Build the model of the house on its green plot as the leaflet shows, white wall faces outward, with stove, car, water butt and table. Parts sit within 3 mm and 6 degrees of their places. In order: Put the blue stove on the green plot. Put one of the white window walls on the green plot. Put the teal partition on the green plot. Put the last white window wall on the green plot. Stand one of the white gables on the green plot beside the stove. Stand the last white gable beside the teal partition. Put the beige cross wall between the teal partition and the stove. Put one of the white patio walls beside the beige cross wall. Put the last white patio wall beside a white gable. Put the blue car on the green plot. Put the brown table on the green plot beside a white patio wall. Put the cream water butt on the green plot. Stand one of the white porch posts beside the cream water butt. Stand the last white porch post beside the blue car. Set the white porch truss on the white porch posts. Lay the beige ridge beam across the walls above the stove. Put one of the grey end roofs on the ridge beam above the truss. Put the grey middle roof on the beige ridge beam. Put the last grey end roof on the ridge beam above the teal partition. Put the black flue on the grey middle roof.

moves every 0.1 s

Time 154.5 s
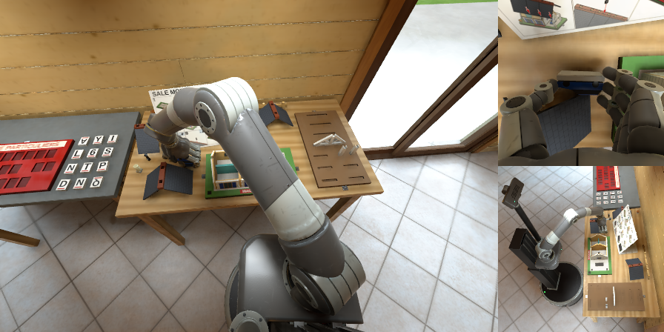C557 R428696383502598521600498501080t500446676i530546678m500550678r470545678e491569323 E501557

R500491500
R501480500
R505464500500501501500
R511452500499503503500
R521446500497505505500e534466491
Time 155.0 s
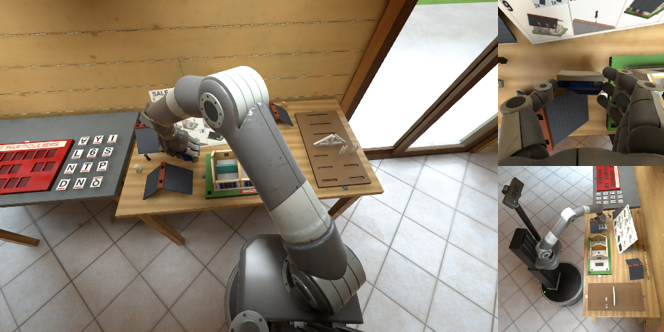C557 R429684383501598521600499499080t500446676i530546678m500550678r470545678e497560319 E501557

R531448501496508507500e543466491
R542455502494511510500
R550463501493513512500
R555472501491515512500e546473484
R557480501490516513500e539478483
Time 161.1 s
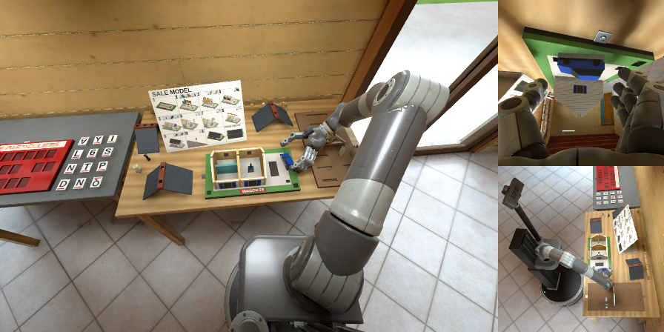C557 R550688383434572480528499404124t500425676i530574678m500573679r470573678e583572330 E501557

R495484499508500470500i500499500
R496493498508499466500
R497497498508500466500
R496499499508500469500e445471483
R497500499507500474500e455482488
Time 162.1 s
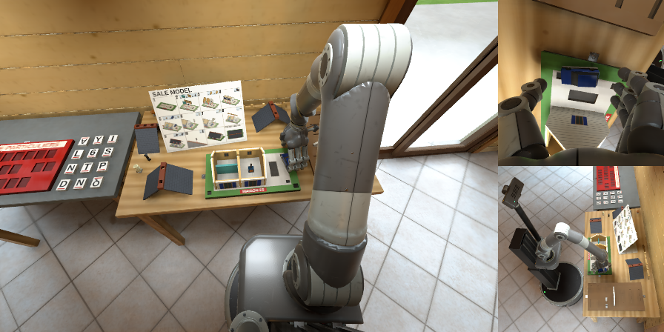C557 R550687383500600497526497404125t500424676i530573678m500573678r470573678e543546318 E501557

hold
hold
hold
R500509500t500509500i500492500m500493500r500491500
R500518500t500512500i500488500m500489500r500488500
R500522500t500511500i500488500m500489500r500488500
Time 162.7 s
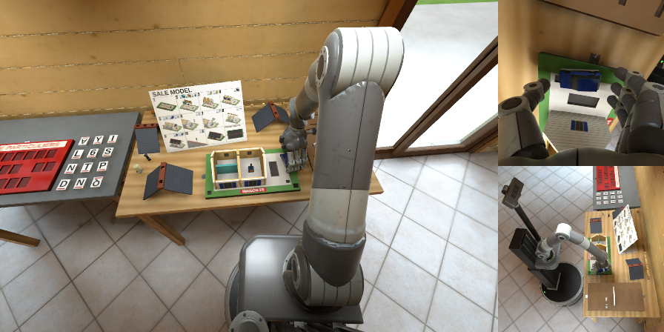C557 R549693383500600497526497404110t500432676i530565678m500565678r470564678e543548321 E501557

R500519500t500507500i500488500m500489500r500488500
R500513500t500505500i500488500m500489500r500488500
R500507500t500505500i500488500m500489500r500488500
Rt500507500i500495500m500496500r500495500
Rt500509500i500496500m500495500r500496500
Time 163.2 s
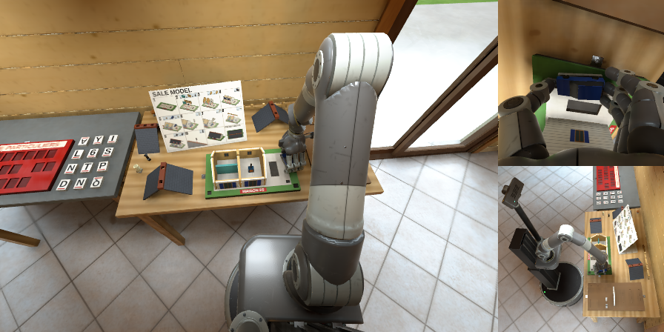C557 R549698383500600497526497404089t500440676i530551678m500552678r470550678e543551325 E501557

Rt500510500m500496500
Rt500499500m500498500
Rt500503500i500494500m500496500r500494500
Rt500507500i500493500m500493500r500493500
Rt500511499i500492499m500492499r500492499
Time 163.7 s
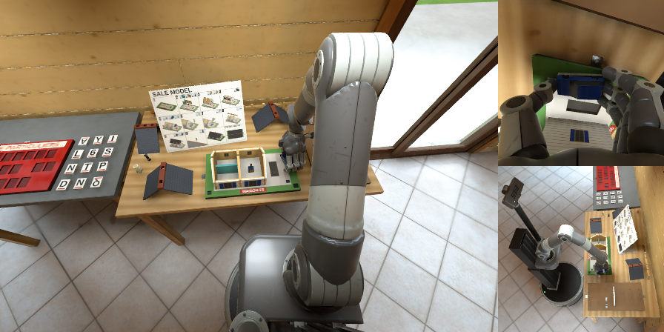C557 R549698383500600497526497404080t500446676i530544678m500549679r470544678e543551324 E501557

hold
R500499500t500508499i500495500m500491499r500495500
R500494500500496500500t500505499i500498500m500491499r500498500
R499489499500490500500t500502500m500492500
R497489498500477500500t500501500i500501500r500501500
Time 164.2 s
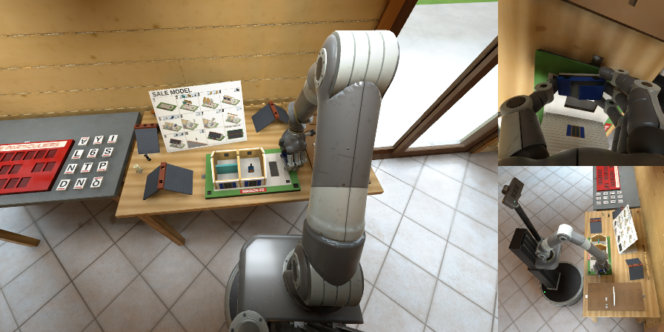C557 R549695383501600497538497408080t500447676i530539677m500550678r470539677e543549323 E501557

R496492497500465501500t500501500i500502500m500493499r500502500
R496494497500458501500t500501500
R496496496501456501500t500501500
R495498496501456501500m500495500r500501501
R494499497500456501500i500501501r500501501e516499496
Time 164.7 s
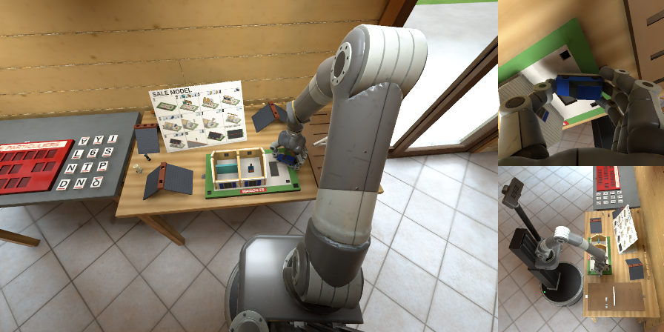C557 R547692381501600499591499458080t500445676i530541677m500548678r470541677e549547319 E501557

R494499497500456501500t500502500m500496500
R495499496500456501500
R495499496501455501500
R495500496501456501500
R496500496500456500500
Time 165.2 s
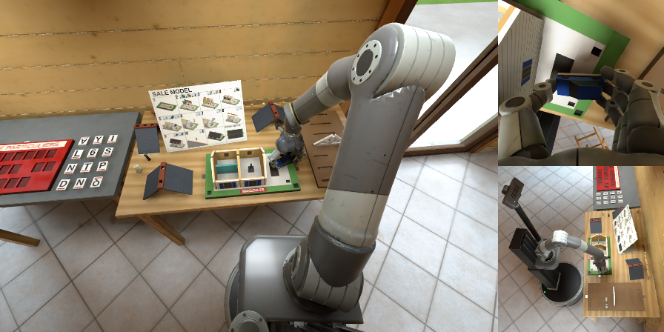C557 R543692379500600501587500550081t500445676i530542678m500549678r470542678e556546317 E501557

R495501496500455500500t500501500e515502499
R494501496501456500500e516503499
R495502496501456500500
R495503497500458500500
R495504497500461499500
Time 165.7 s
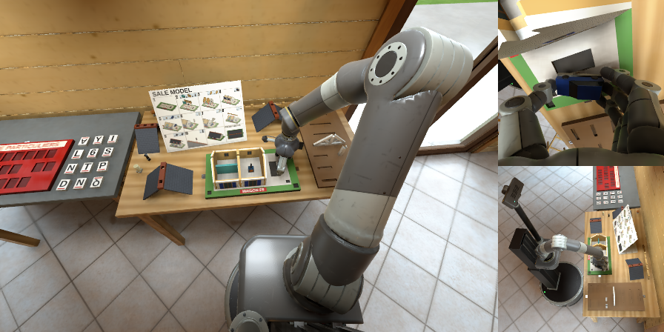C557 R541693377500600502527498596081t500444676i530542678m500548678r470542678e564548317 E501557

R497505497501470499500
R498505498500480500500
R499505499500490500500
R500505500500496500500
hold
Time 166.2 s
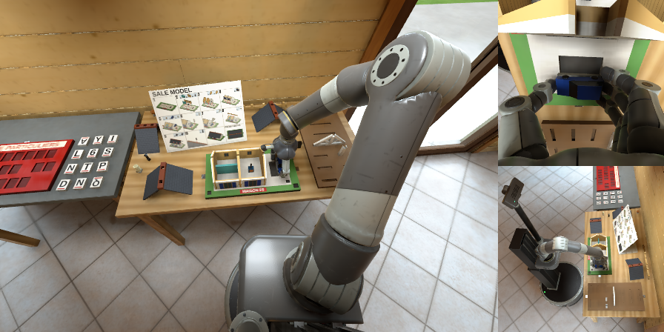C557 R540696376500600502492498600081t500444676i530542678m500548678r470542678e566550319 E501557

hold
hold
R493500500500500503500
R487501500500500506500
R487501500500500506500
R489501499500500505500
